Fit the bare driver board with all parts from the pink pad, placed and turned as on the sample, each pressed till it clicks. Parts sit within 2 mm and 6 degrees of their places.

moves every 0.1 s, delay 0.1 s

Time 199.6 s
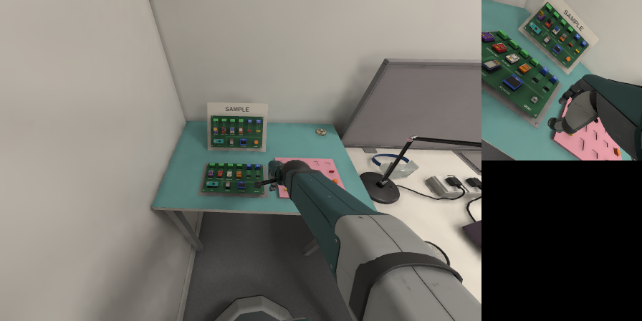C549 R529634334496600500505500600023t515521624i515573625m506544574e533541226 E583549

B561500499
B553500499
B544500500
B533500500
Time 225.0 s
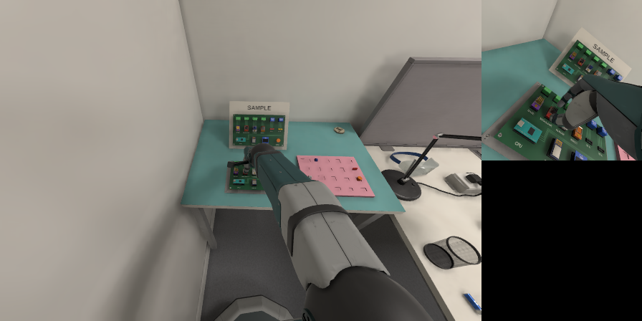C549 R506635353486599502505498600011t515529625i515564626m507545572e526551242 E583549

Rm499499501
hold
Rm500499501
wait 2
R500503500
R500507499
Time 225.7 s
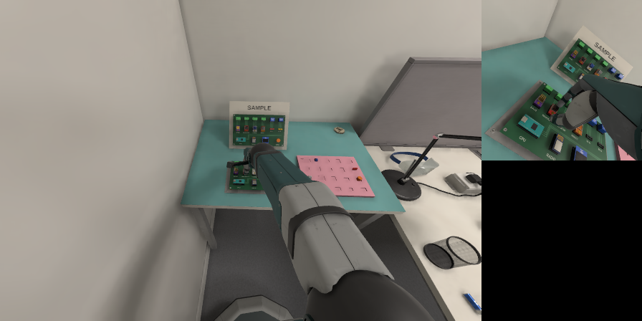C549 R505635351486599501505500600010t515529625i515564626m506544574e526551241 E583549

R500512498
R500515497
R500518497
R499519497
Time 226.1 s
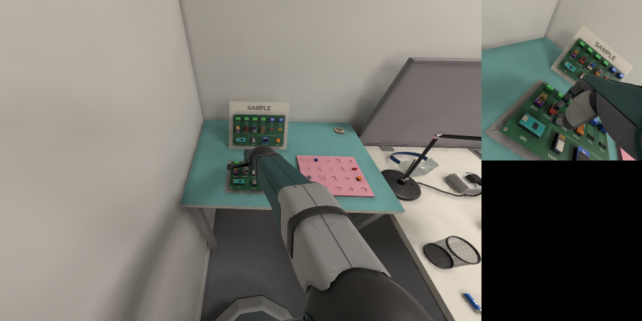C549 R505637352486599503505498600010t515529625i515564625m506544574e526551242 E583549

R499520496
R499518496
R499508498i499502501
R499497499
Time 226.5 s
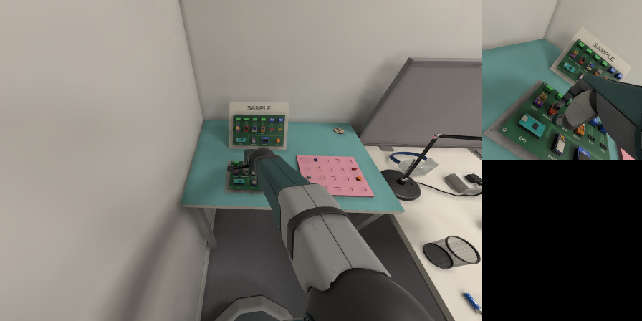C549 R505637352486599505505496600010t515529625i515564625m506544574e526551242 E583549

R499492500
R500489500
Ri500499500
R500497500
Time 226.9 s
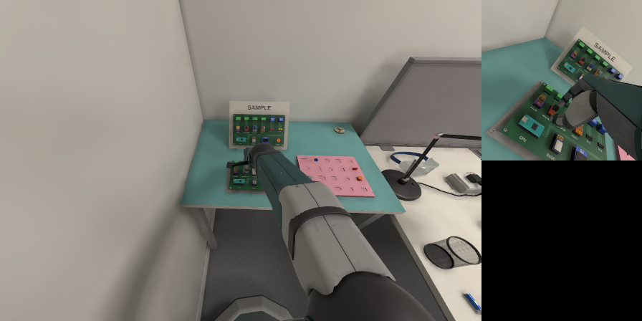C549 R505634351486599501505500600010t515529625i515565626m506544574e526550240 E583549

hold
hold
B501500500
B507500500
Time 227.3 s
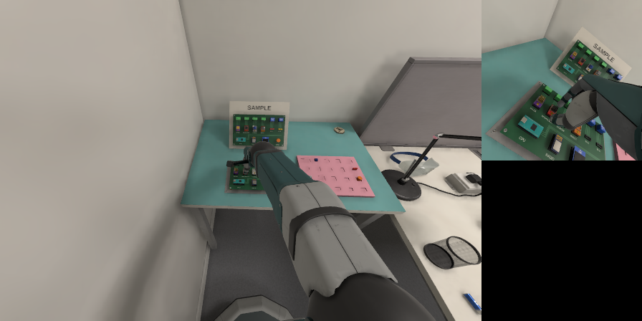C549 R505634351486599501505500600010t515529625i515564626m506544574e526550240 E583549

B518500500
B532500500
B544500500
B553500500
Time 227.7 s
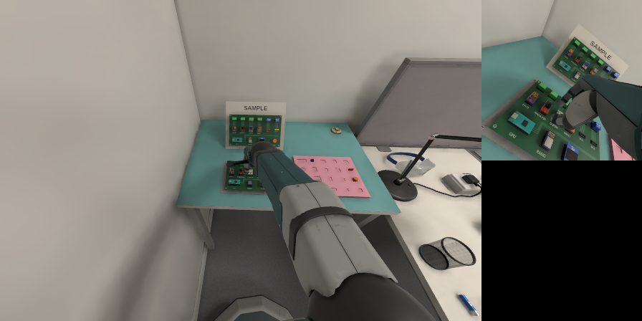C549 R506634351486599501505500600010t515529625i515564626m506544574e526550240 E583549

B560500499
B564500499
B565500500
B563500500
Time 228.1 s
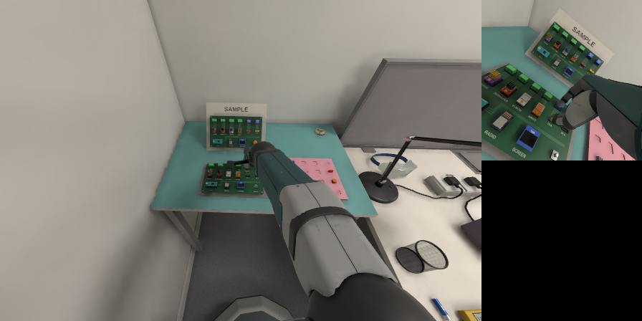C549 R505634351486599501505500600010t515529625i515564626m506544574e526550240 E583549

B559500500
B551500499
B540500500
B528500500
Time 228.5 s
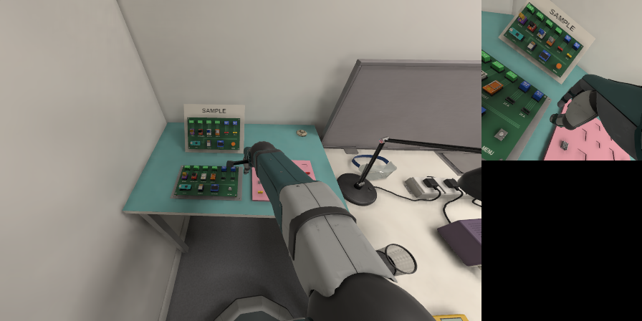C549 R505634351486599501505500600010t515529625i515564626m506544574e525550240 E583549

B515500500
hold
hold
hold
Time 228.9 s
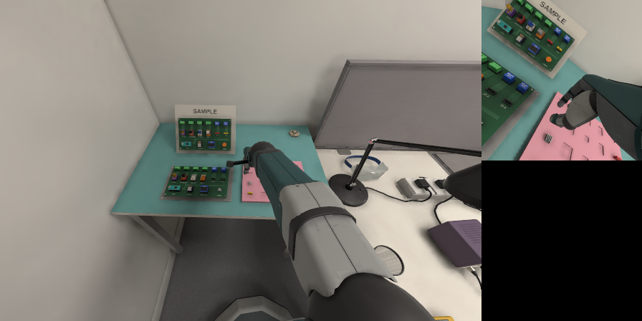C549 R505634351486599501505500600010t515529625i515564626m506544574e525550240 E583549

hold
R514500511501500498500t500499500i500501500
R527500522501501497500
R534501527501501497500
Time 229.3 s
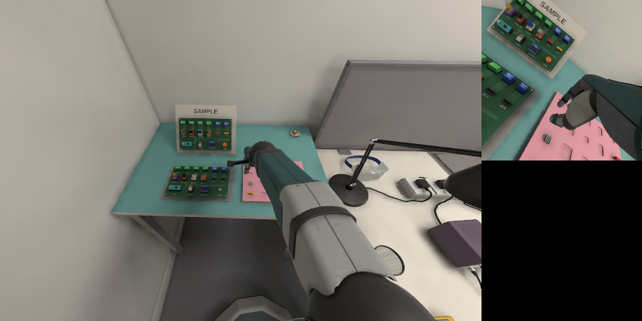C549 R507634353487599501505499600010t515529625i515564626m506544574e526551241 E583549

R533501526501501496500
R530507523501500496500
R525515519501499496500
R515517511
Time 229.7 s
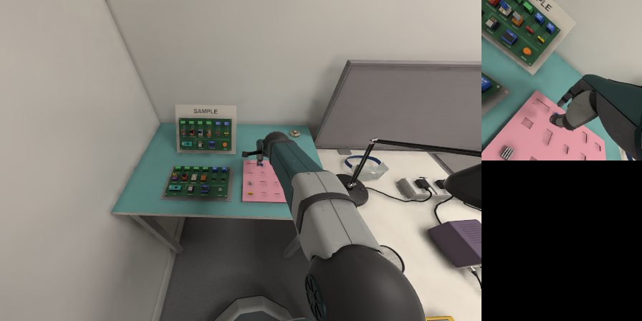C549 R521635364492600502506499600011t515528625i515565626m506544574e530558249 E583549

R505512503
R502507499
R501503500501500500500
hold
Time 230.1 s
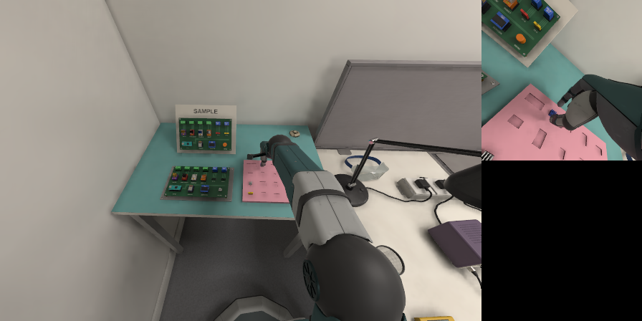C549 R525641366495600502505498600011t515528625i515565626m506544574e531561252 E583549

R500500500
R500500499
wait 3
R500506500
R500511500
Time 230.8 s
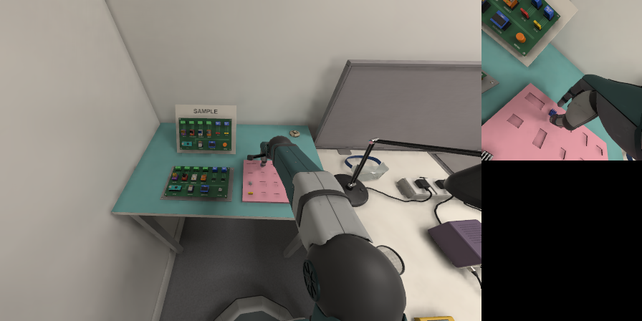C549 R525641366495600503505497600011t515528625i515565626m506544574e531561252 E583549

R499510500
R499506500
R500502499
hold
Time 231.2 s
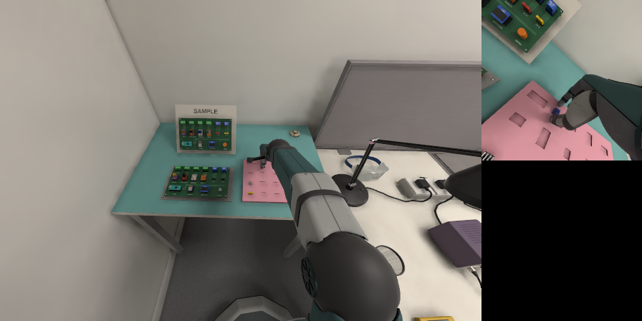C549 R524644366495600503505497600011t515528625i515565626m506544574e531562253 E583549

hold
Rt500505500i500494500
hold
Rt500506500i501494500
Rt500506500i501493500
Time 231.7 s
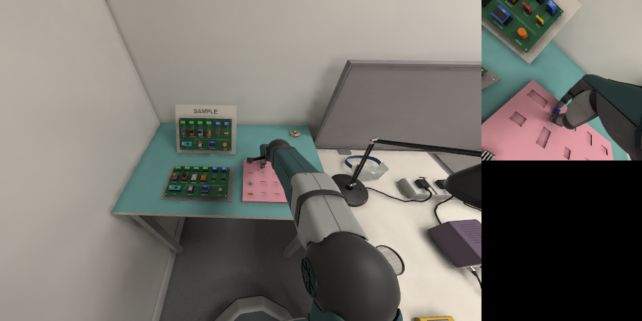C549 R524644366495600503505497600006t515531625i515561626m506544574e531562253 E583549

Rt500505500i501494500
Rt500502499i500497499
R500502500t500506498i501494497m500500499
Rt500508497i501492497m500500497
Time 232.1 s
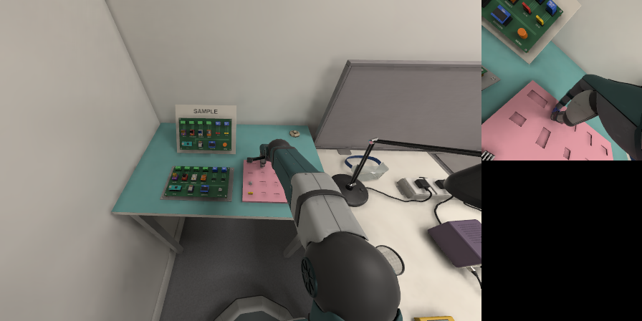C549 R524644366495600503505497600002t515534625i516558627m506544574e531562253 E583549

R500501500
R500498500t501508498m500500497
R500494500m500500497
R500487500
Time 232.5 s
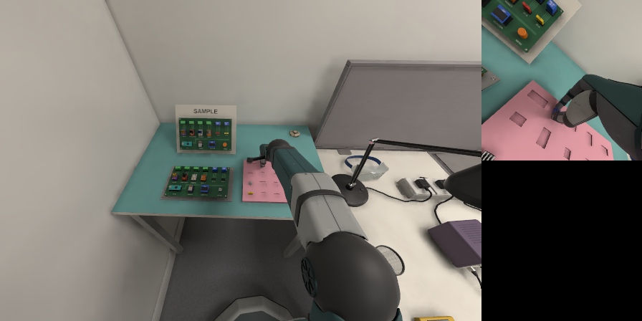C549 R524644366495600503505497600001t515535624i516557626m507544571e531562253 E583549

R500480498m500500497
R495477493501501501500
R490479486502501502500m500500497
R484487478502500503500
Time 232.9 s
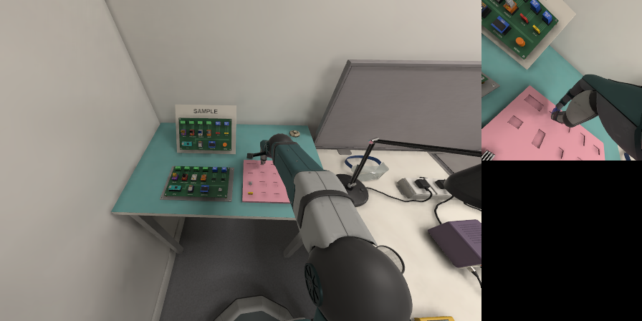C549 R523637365494600504505497600001t515535625i516557626m507544568e531559250 E583549

R481495474501500503500
R484499480m500501498
R491500488500499501500
R495500495
